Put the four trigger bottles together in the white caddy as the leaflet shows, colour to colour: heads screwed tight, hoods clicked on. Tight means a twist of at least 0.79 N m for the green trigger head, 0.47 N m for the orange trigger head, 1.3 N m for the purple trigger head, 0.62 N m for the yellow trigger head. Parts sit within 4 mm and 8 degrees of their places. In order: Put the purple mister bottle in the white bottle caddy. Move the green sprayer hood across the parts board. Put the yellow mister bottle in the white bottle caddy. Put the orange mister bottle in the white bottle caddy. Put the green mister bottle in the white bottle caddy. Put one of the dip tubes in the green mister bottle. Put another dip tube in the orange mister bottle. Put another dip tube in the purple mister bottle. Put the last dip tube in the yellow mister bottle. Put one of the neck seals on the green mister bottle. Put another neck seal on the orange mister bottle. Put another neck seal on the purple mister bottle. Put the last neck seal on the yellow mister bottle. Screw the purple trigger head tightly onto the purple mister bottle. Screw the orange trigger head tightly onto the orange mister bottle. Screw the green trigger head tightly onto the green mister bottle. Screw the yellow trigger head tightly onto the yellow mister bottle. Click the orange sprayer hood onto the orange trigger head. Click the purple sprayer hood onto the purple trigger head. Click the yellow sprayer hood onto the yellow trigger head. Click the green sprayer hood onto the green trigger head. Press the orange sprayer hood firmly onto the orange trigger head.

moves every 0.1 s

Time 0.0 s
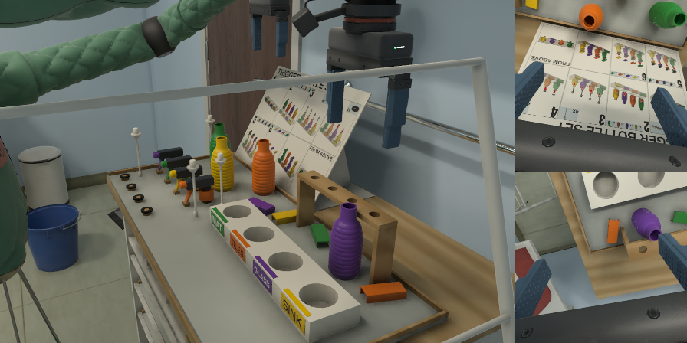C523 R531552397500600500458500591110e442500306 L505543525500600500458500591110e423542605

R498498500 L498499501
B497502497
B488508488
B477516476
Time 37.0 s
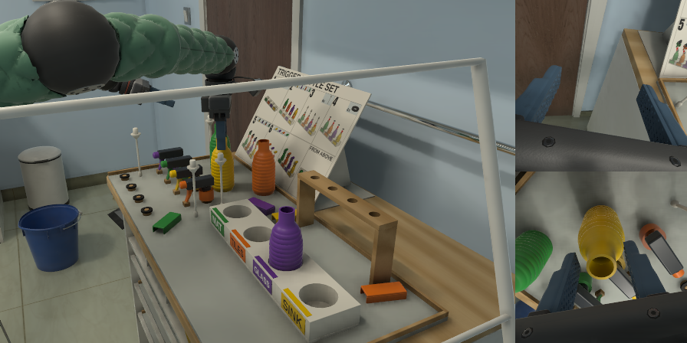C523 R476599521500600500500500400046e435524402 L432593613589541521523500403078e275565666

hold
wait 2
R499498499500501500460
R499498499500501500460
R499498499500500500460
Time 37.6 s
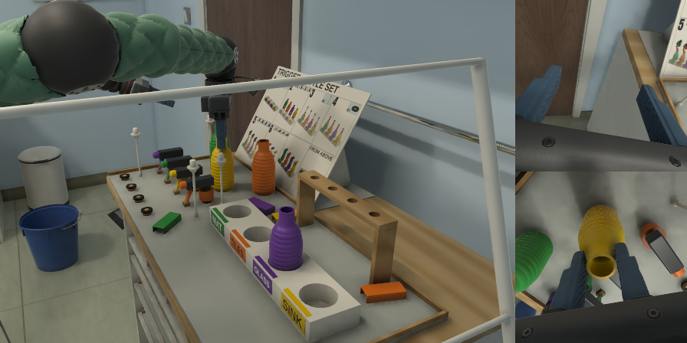C523 R476598521500600500499500400026e435524402 L432593613589541521523500403078e275565666

R499498499500500500471
hold
hold
R499491498
R499478498
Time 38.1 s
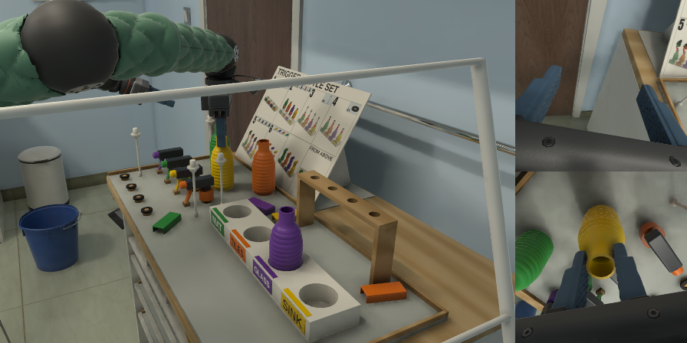C523 R476596521500600500499500400026e435523402 L432593613589541521523500403078e275565666

R499462499
R499449499
R500445496e492478506
R502443492
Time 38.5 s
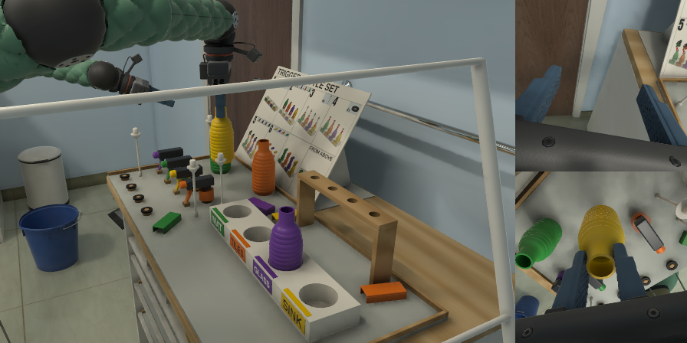C523 R477576520500600500499500400026e432515402 L432593613589541521523500403078e275565666

R505446482
R510454470
R514466459
R517479450
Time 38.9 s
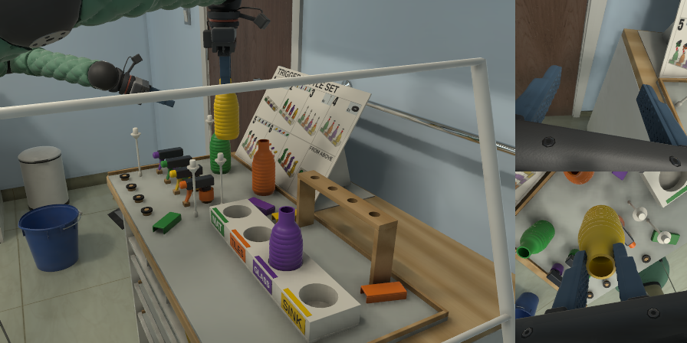C523 R481559507500600500499500400026e428508393 L432593613589541521523500403078e275565666

R518490447
R519496446
R520498445e496507469
R519498446e495506471
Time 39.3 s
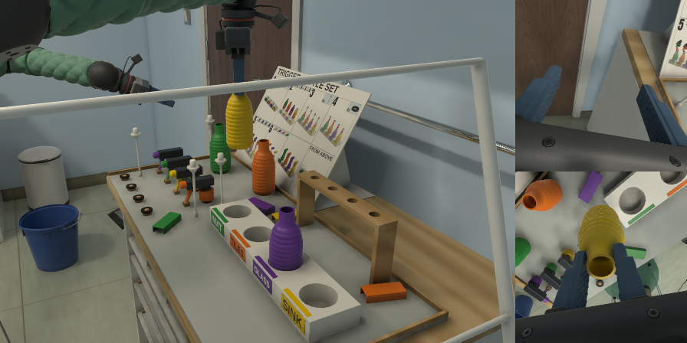C523 R490558484500600500499500400026e425509377 L432593613589541521523500403078e274565666

R518497446e495508472
R518499446e495509473
R519499445
R519498445
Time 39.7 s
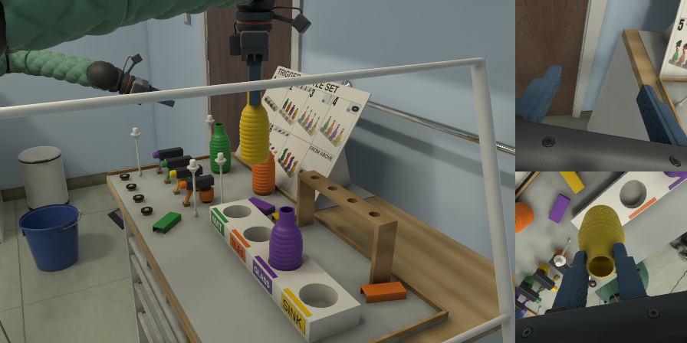C523 R497558462500600500499500400026e421511362 L432593613589541521523500403078e274565666

R519499446
R519499445
R519498444
R518498447e495507484
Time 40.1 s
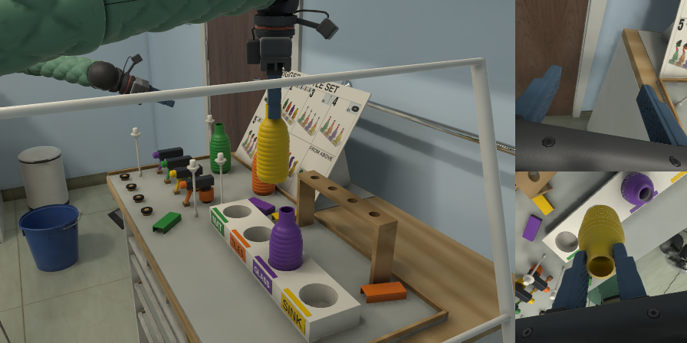C523 R505558439500600500500500400026e417516350 L432593613589541521523500403078e274565666

R519498445e495506485
R519498445e496507487
R519501445e497510488
R519505446e498511489
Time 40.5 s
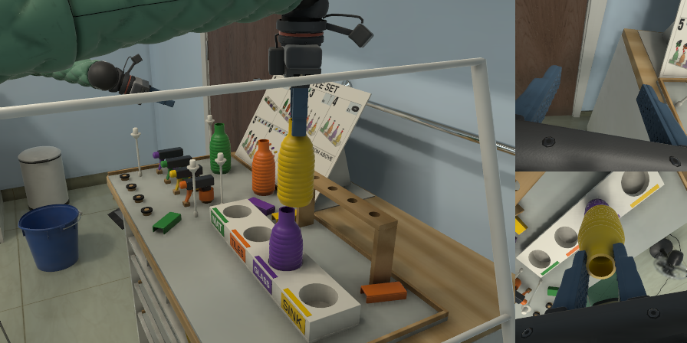C523 R514558416500600500499500400026e413518342 L432593613589541521523500403078e274565666

R518513450
R515525456
R511539465
R507548477
